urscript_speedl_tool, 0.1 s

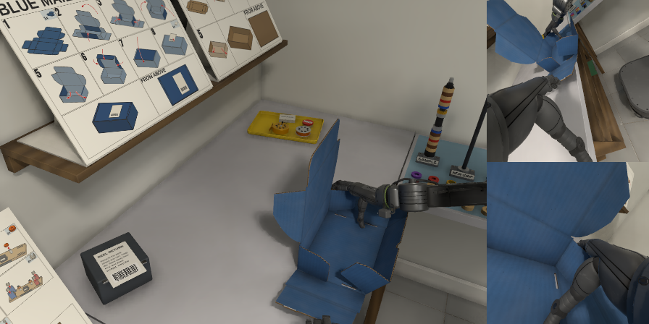R 281 719 881, -44 88 18, -56 -43 71, 81, tips 12 -31 89, 18 99 98, 4 100 99, -10 101 95, -24 98 78. L 153 681 395, 0 100 -2, -13 -2 -99, 81, tips 13 31 89, 18 -110 90, 4 -110 91, -11 -111 88, -26 -105 69. Base. Camera 1507, 0 54 84, 100 0 0

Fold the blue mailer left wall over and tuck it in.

speedl(in_tool([0.000, 0.000, 0.000, 0.00, 0.00, 0.00]), a=5) # right
rq_move(0) # right
set_thumb([0.000, 0.000, 0.000]) # right
set_index([0.000, 0.000, 0.000]) # right
set_middle([0.000, 0.000, 0.000]) # right
set_ring([0.000, 0.000, 0.000]) # right
set_little([0.000, 0.000, 0.000]) # right
speedl(in_tool([0.038, -0.122, 0.038, -0.20, -0.04, -0.01]), a=5) # left
rq_move(0) # left
set_thumb([0.000, 0.000, 0.000]) # left
set_index([0.000, 0.000, 0.000]) # left
set_middle([0.000, 0.000, 0.000]) # left
set_ring([0.000, 0.000, 0.000]) # left
set_little([0.000, 0.000, 0.000]) # left
set_base([0.000, 0.000, 0.00])
